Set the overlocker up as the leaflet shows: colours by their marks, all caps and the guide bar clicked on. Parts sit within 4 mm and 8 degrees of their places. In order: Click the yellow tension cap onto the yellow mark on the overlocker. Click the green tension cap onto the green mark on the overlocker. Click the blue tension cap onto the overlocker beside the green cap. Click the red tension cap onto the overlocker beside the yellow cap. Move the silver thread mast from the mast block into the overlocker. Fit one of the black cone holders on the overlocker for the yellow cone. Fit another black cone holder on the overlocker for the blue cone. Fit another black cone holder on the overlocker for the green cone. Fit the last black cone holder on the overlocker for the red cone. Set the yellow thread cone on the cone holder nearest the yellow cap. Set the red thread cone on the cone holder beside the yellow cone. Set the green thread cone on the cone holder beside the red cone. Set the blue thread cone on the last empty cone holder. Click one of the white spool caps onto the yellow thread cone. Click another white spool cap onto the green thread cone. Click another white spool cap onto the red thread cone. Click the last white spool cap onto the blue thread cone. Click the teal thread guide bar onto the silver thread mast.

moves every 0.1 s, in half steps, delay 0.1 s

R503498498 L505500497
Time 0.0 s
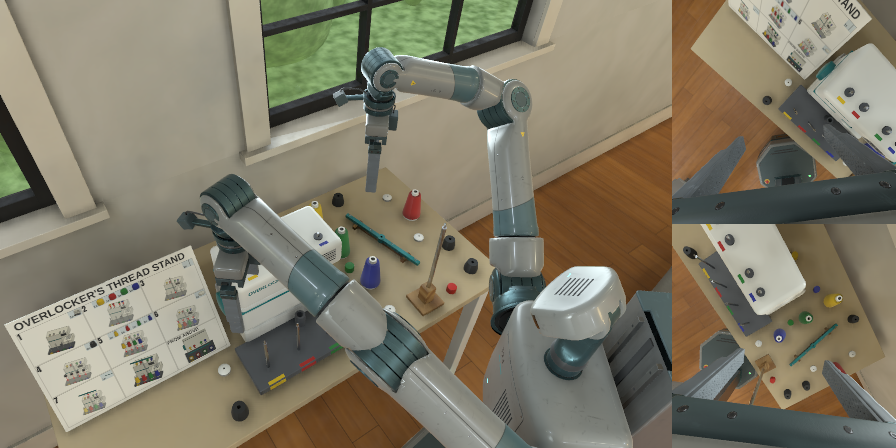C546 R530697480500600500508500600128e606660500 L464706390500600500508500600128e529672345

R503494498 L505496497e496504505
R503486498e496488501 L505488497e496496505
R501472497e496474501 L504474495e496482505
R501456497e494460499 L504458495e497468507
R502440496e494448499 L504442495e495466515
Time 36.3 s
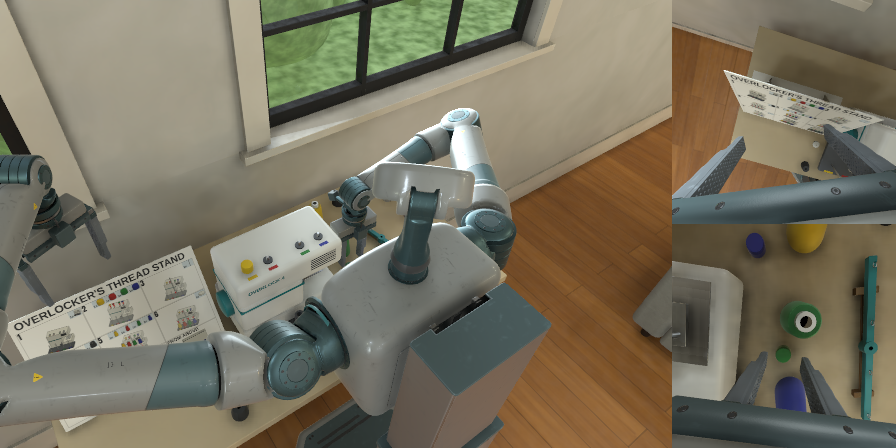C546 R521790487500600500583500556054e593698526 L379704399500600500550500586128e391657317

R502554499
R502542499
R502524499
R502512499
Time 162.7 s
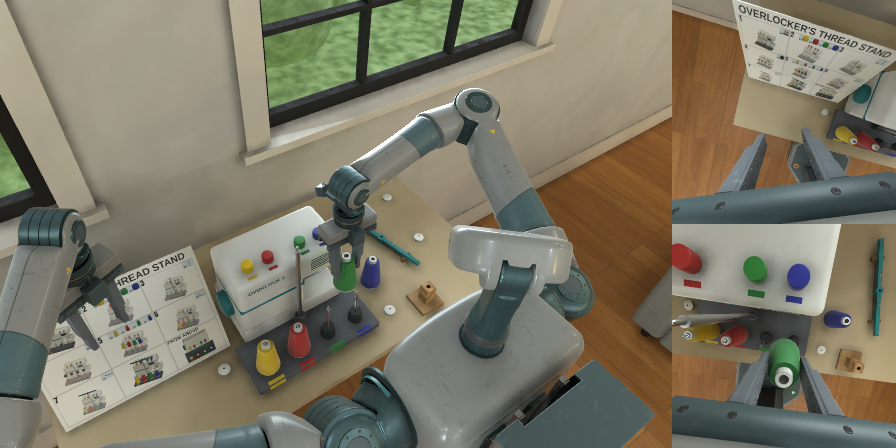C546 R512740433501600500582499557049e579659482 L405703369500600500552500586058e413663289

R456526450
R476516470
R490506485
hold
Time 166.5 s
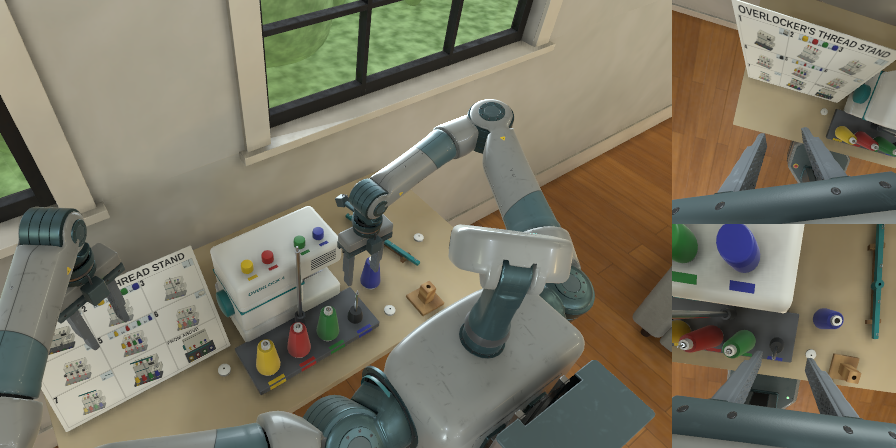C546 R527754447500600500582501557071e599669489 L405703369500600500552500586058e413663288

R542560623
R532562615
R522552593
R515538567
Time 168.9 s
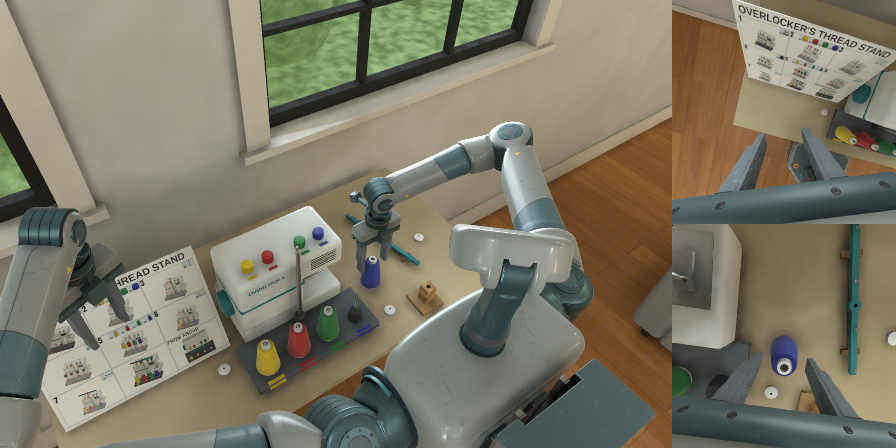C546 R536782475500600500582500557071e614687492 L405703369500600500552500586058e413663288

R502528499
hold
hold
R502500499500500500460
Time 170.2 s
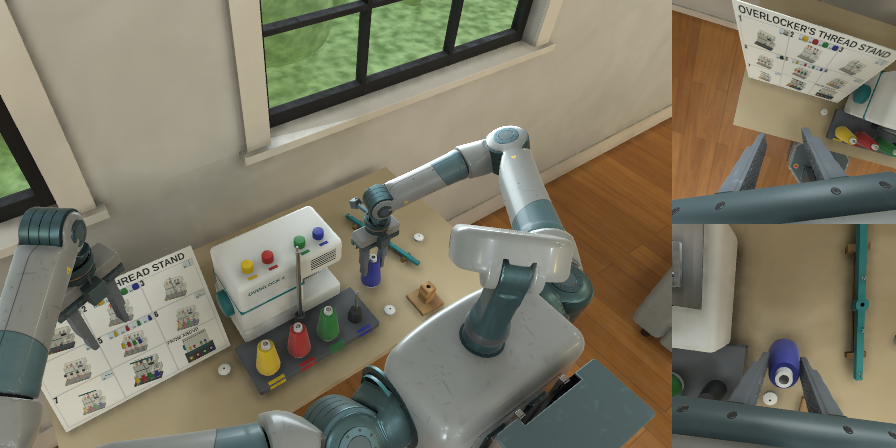C546 R536784475500600500582500557048e614687492 L405703369500600500552500586058e413663288

R498376463e501428494
R494372451e493424493
R491374442e485424491
R486380431e472428490
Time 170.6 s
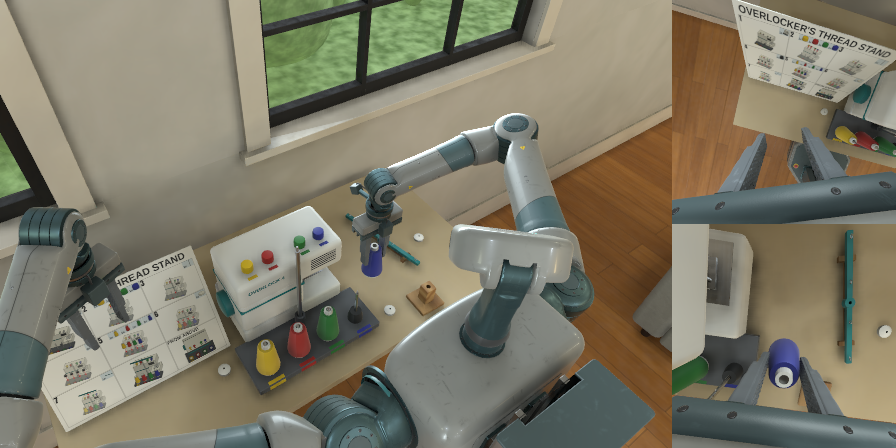C546 R535766470500600500582500557048e615677491 L405703369500600500552500586058e413663288

R479388420e458428487
R467404409
R459422400
R458450396
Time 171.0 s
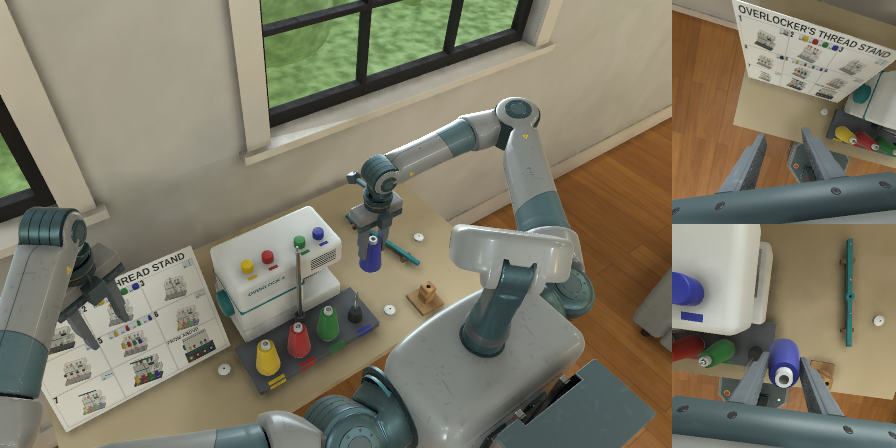C546 R532748459500600500582500557048e610665489 L405703369500600500552500586058e413663288

R461474399
R473496418498500501500
R482508440
R491510465
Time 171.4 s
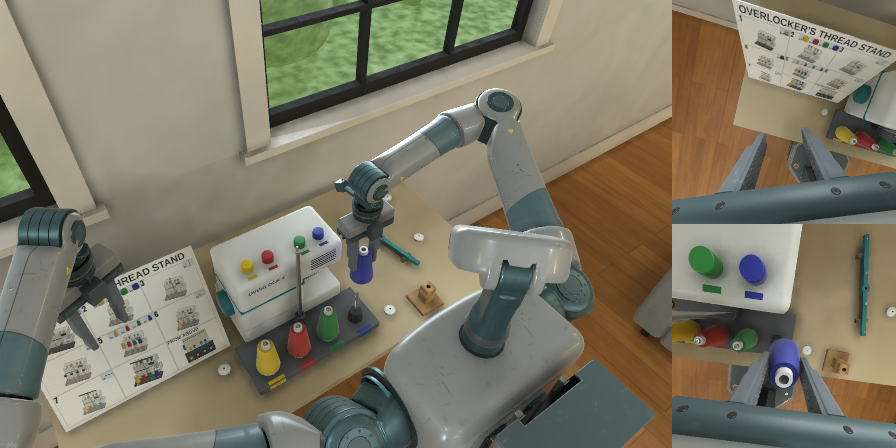C546 R525742442501600501582499557048e594660487 L405703369500600500552500586058e413663288

hold
hold
hold
R503498498
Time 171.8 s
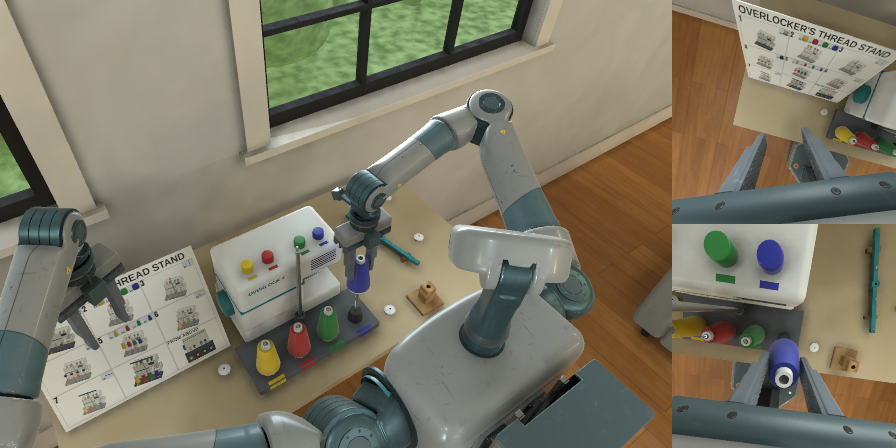C546 R524743439500600500582500557048e593661487 L405703369500600500552500586058e413663289

hold
R504500499e499496498
R503512501
R503528501
R503552501
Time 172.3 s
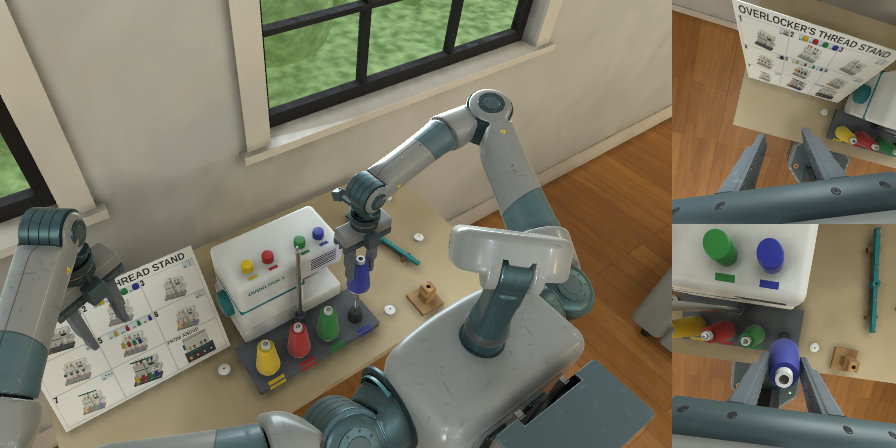C546 R524744439500600500582500557048e592660486 L405703369500600500552500586058e413663288

R503574501
R503596501e479562509
R503612501e477570508
R502616499
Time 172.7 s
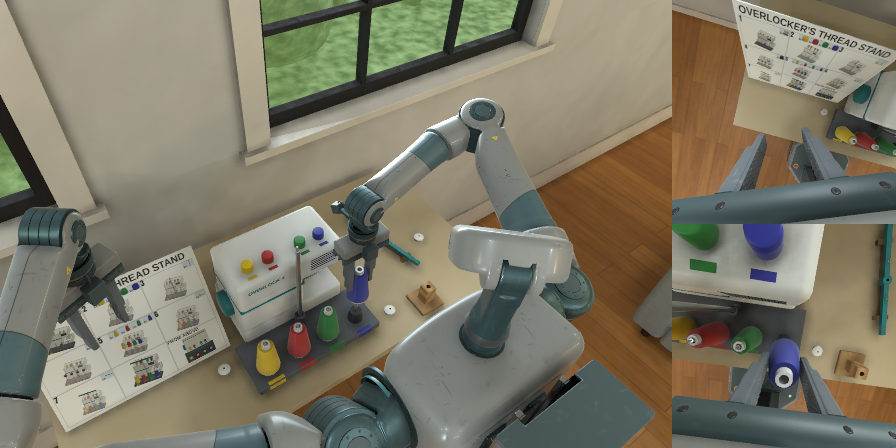C546 R524756439500600500582500557048e591667488 L405703369500600500552500586058e413663288

R502612499
R503592498
R504572499
R502550499
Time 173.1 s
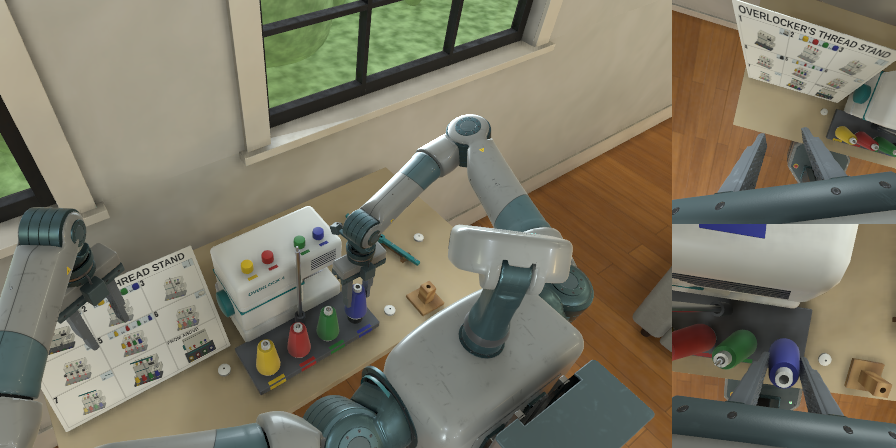C546 R524774439500600500582500557048e587679489 L405703369500600500552500586058e413663288

R502536499
R502522499
R503512498500500500516
hold
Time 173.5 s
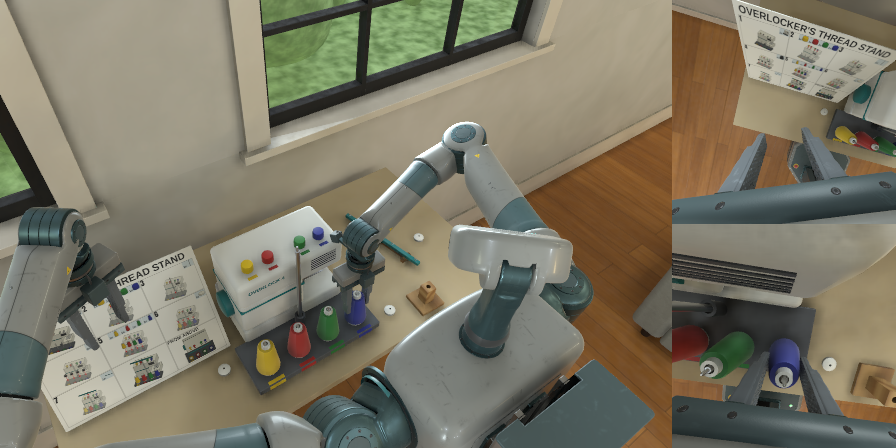C546 R524780439500600500582500557048e586684489 L405703369500600500552500586058e413663288

R503502501
hold
R503496501 L504500499
R503484501 L509510503
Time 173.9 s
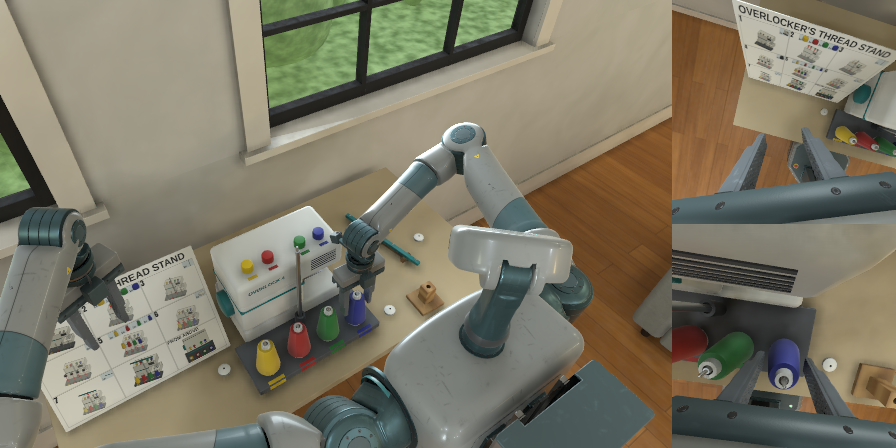C546 R524780439500600500582500557064e586685489 L405703369500600500552500586058e413663288

R503466501 L515524509500498500500
R503436501501504502500 L526554521500494500500
R506406501500508500500e515436497 L537580531500488500500
R509380503500516500500e526416495 L546606537500482500500
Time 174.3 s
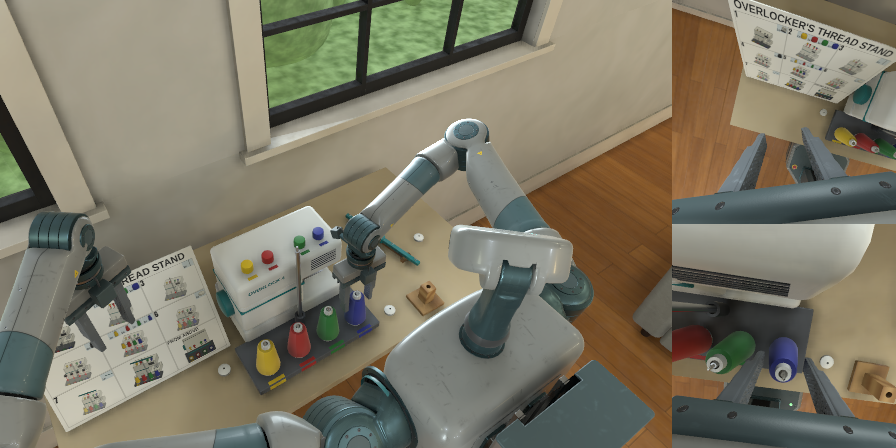C546 R524774439500600500583500556064e587682489 L407708371500600500550500586058e412664289

R513364508500522500500e536404493 L551620541500476500500
R523360516500528500500 L553626544500474500500
R532360524500532500500 L554628546502472499500
R551374538500534500500 L557630547502470499500e486520548
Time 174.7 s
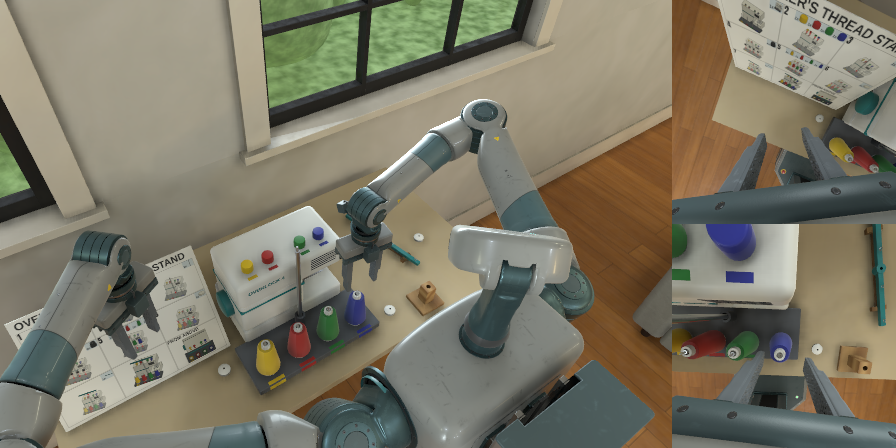C546 R526754441500600500589500546064e592668488 L414727377500600499539501592058e410668292

R568390553500536500500 L557630547503468501500e486520555
R585416569500534500500 L557630547503468501500e487518564
R598440581499532498500 L555630548503468501500
R607458588499526498500e648502492 L555630548502470499500
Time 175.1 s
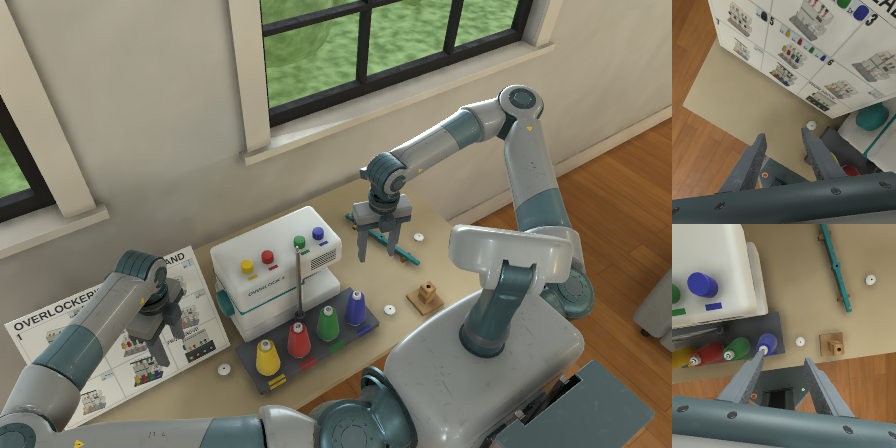C546 R538736451499600500597500526064e614657487 L423751386499600499520501598058e408672303

R611464590499520498500e649510486 L553630549502470499500
R611462590e646512479 L555630548502470499500
R612458587e637516473 L554628546502472499500
R611450585 L553624544502474499500
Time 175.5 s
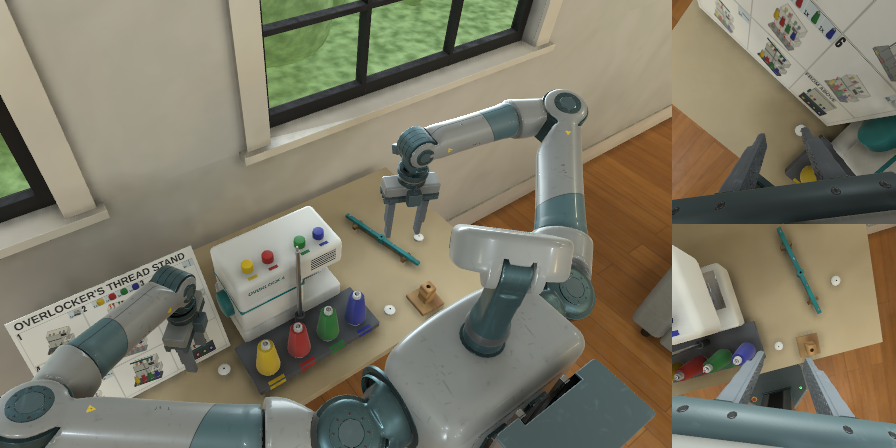C546 R553731464500600500598500518064e633658485 L430769393500600499506501600058e406676313

R608444585502502499500 L551614541503478501500
R607440583 L543592534503482501500
R604436583e593516463 L532566524
R603432581e581512464 L519536514
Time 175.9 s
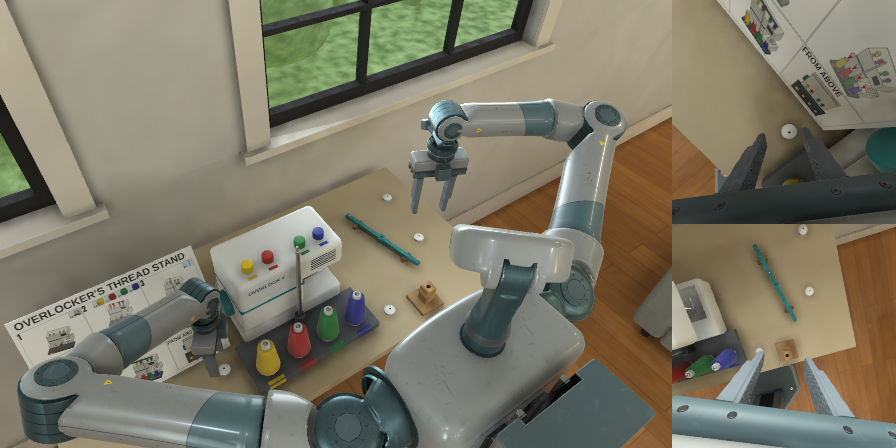C546 R570723478499600500599501517064e653662480 L438787399500600500494500600058e406684327

R602428579e572510465 L508516505500496500500
R602430579e562508467 L503504501500498500500
R602434579 L502502499
R601442578 L502500499
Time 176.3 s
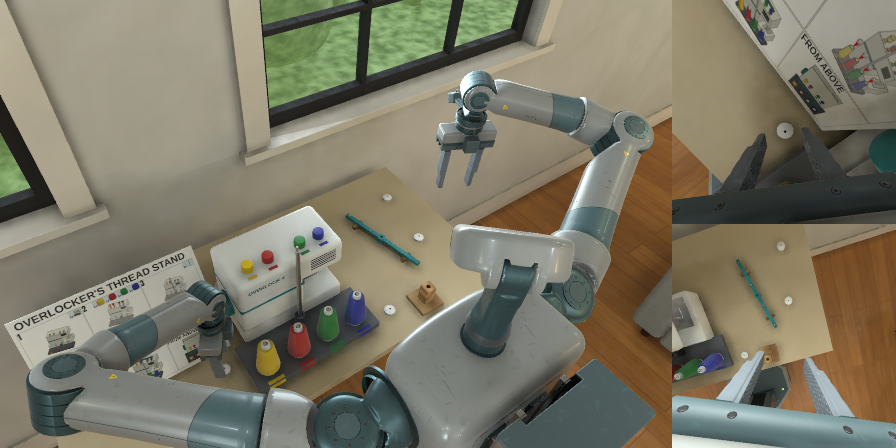C546 R585712491499600500599501517064e666664474 L439790400500600500492500600058e406686331

R596450574
R577462560
R556472542
R532482524
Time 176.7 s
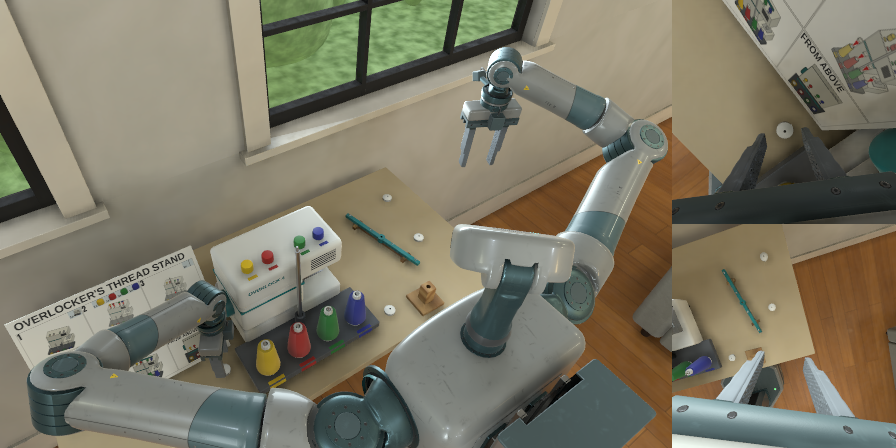C546 R601704503499600500599501517064e673666469 L440790400500600500492500600058e406686331

hold
hold
hold
hold
hold
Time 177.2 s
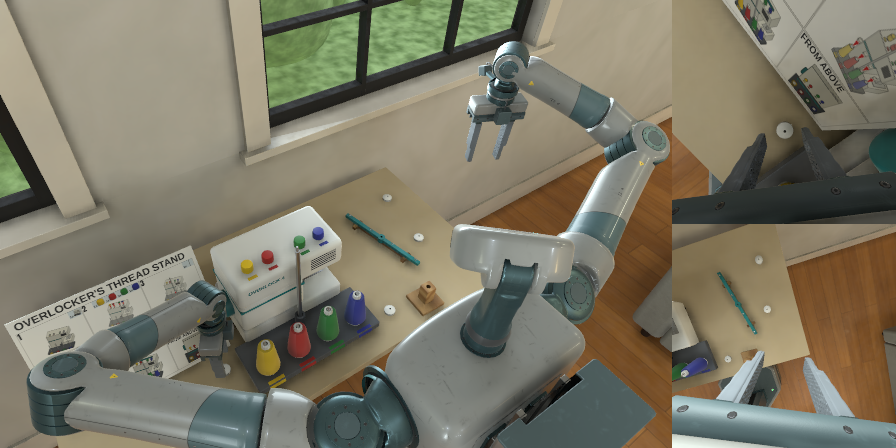C546 R603703504500600500599500517064e674667469 L439790400500600500492500600058e406686331

hold
hold
R498498497
L498498497
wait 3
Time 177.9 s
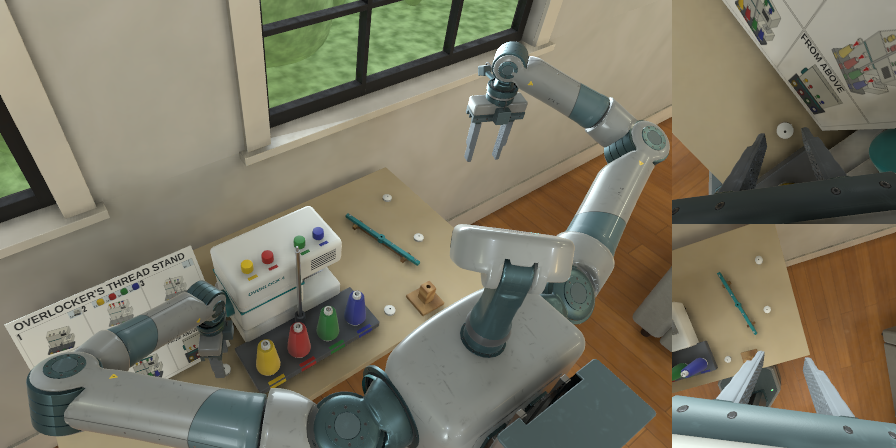C546 R602703504500600500599500517064e674666469 L439790400500600500492500600058e406686331

hold
L502508499
L503522501
L503540501
L501550502
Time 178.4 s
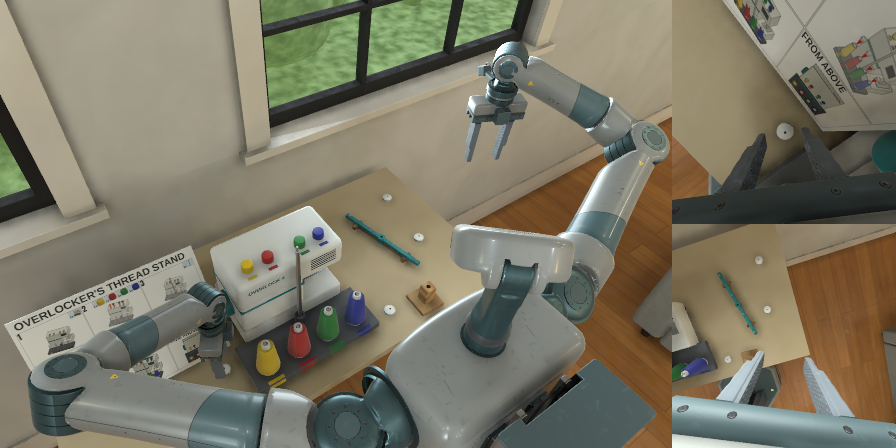C546 R602703504500600500599500517064e674666469 L439792400500600500492500600058e406687331

L500548500
L499540498e502518513
hold
L501512497
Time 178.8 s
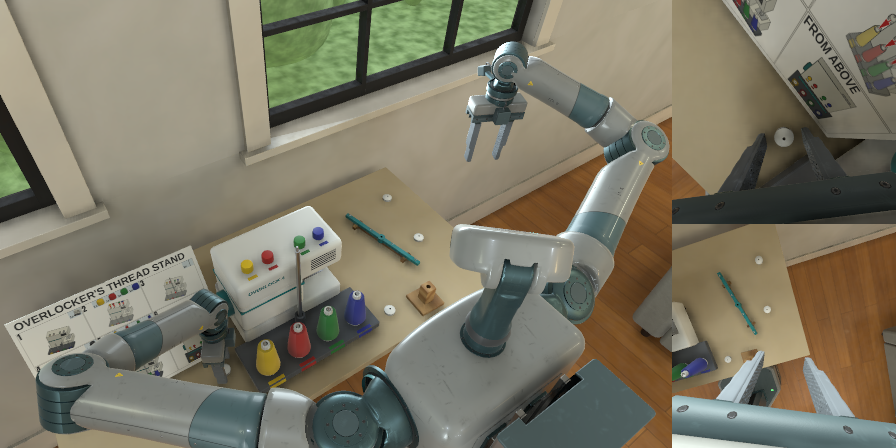C546 R602703504500600500599500517064e674666469 L439799401500600500492500600058e407691333

hold
L502500499500500500460
L501500497500500500460
L501498497500500500460
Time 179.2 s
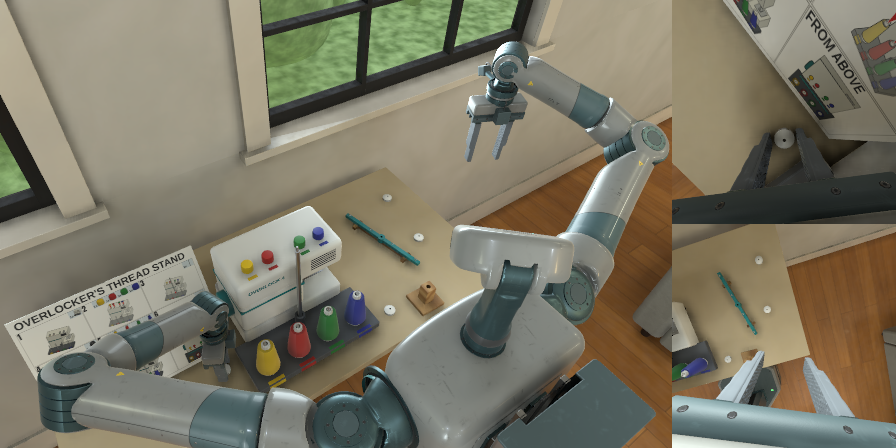C546 R602703504500600500599500517064e674667469 L439800401500600500492500600030e407691334

hold
L499496498
L500484500
L501468497502502499500
L500436488502512499500
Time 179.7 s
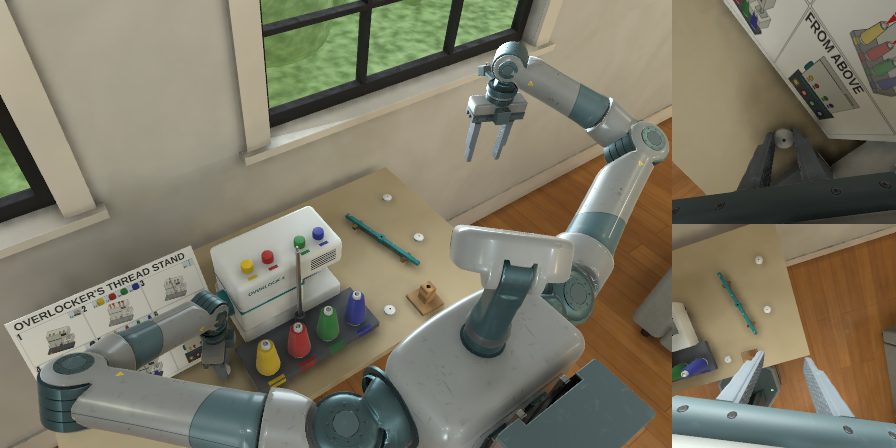C546 R602703504500600500599500517064e674667469 L439799401500600500492500600030e407691334

L497406478500522500500
L496382464500534500500e496438443
L498372453498542501500e498432435
L506370451500548500500e501434432
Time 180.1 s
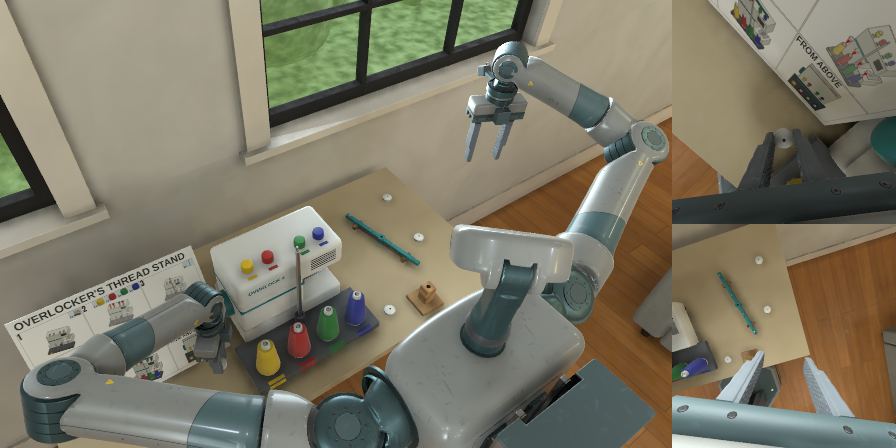C546 R602703504500600500599500517064e674666469 L439782396500600501507499600030e406682325

L517372456498550501500
L534378471497552499500
L553386487497552499500
L579406508497552499500e509444539
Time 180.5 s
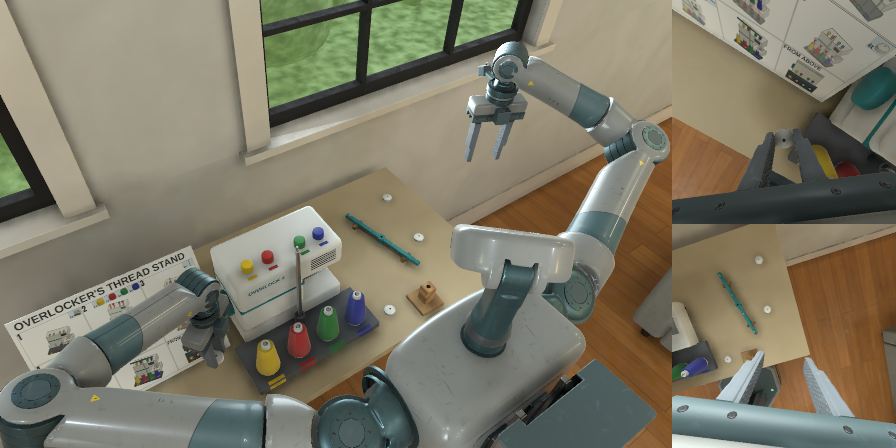C546 R602703504500600500599500517064e674666469 L443763391500600500534500594030e407673318

L600428528500550500500e514446577
L613458541500548500500
L615484544500542500500
L596500538499532498500
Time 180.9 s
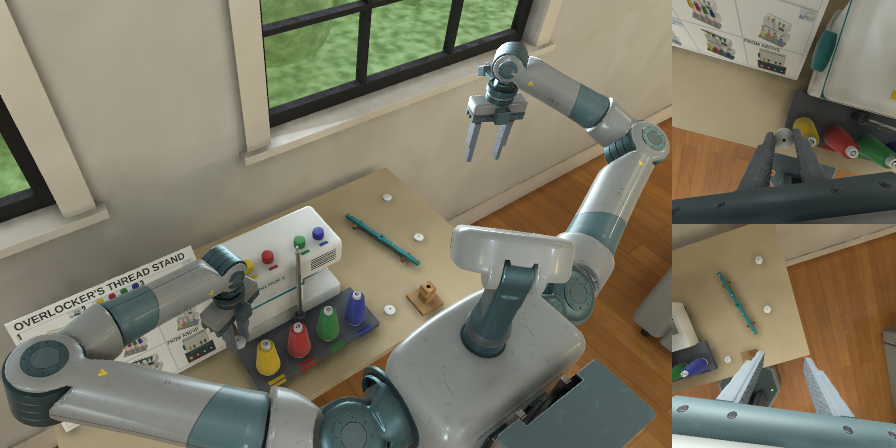C546 R602703504500600500599500517064e674667469 L459754397499600500558501582030e409666332

L571506528499520498500
L541504516
L520502506502504499500
L507500500502502499500
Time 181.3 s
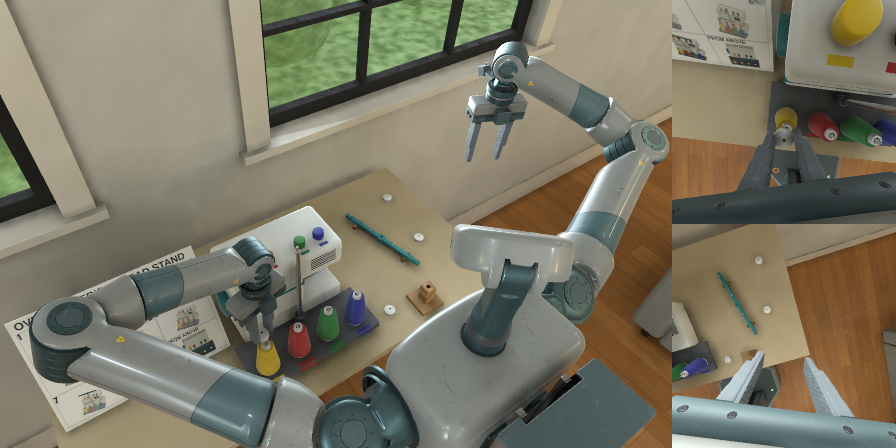C546 R602703504500600500599500517064e674667469 L468755400499600499564501576030e411665341

hold
hold
hold
L499510498
L500522500e499508510
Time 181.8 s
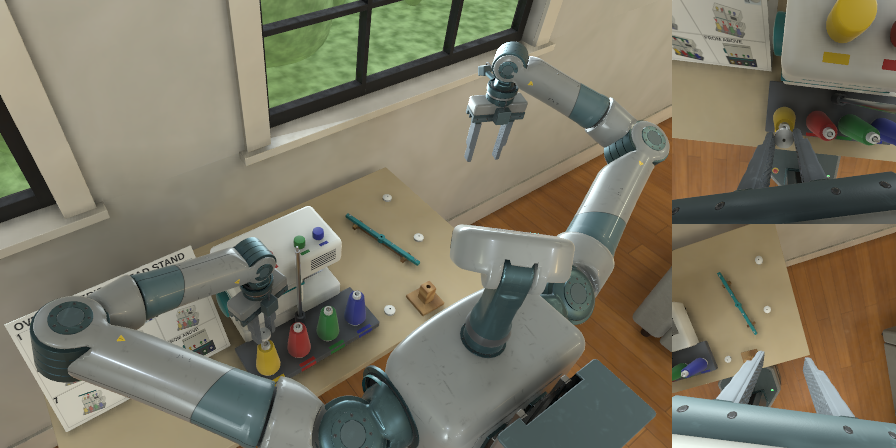C546 R602703504500600500599500517064e674667469 L468755401500600500565500576030e411665342

L499532498
L499536498
L501536497
L501534497
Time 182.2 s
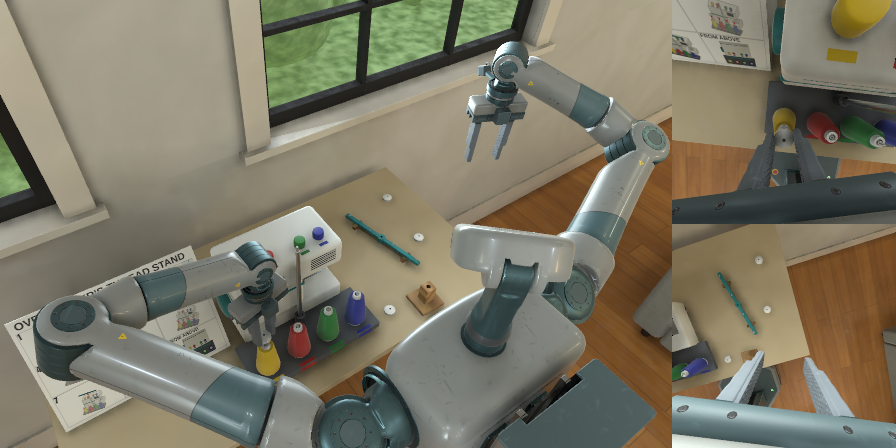C546 R602703504500600500599500517064e674666469 L468760401500600500565500576030e411668344

L501530497
L501530497
L501530497
L499528498
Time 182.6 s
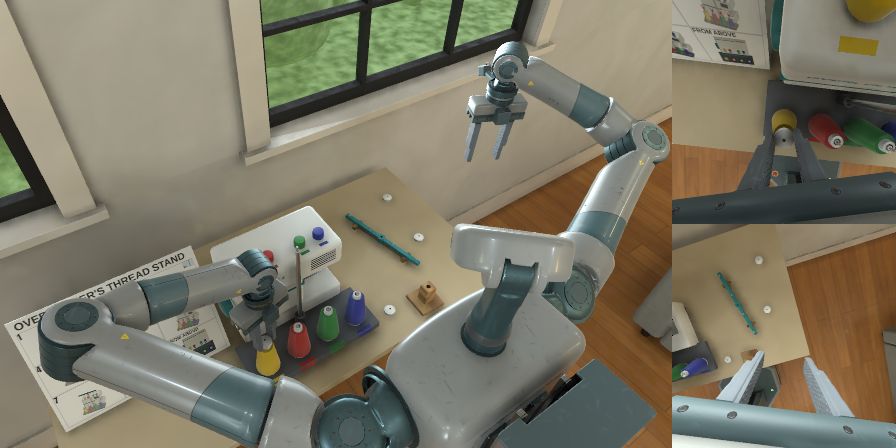C546 R602703504500600500599500517064e674666469 L468765401500600500565500576030e411670345

L501530497
hold
hold
hold
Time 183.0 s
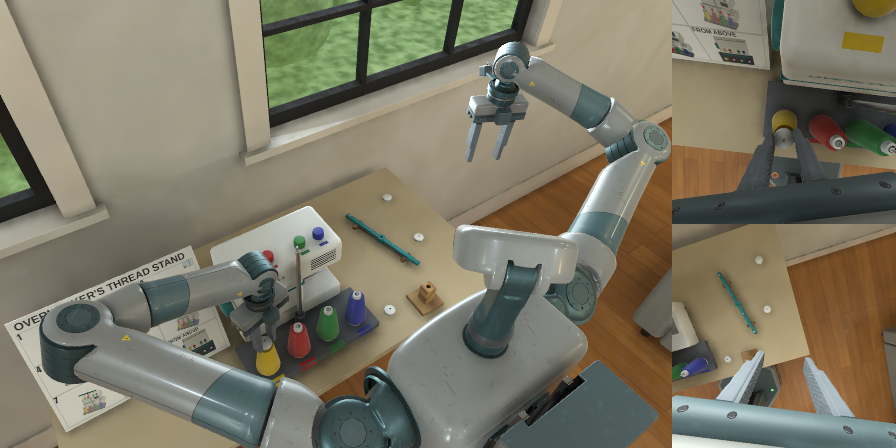C546 R603703504500600500599500517064e674666469 L468766401499600500565500576031e410672345

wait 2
L501514497
L501508497
L501502497
L501496497
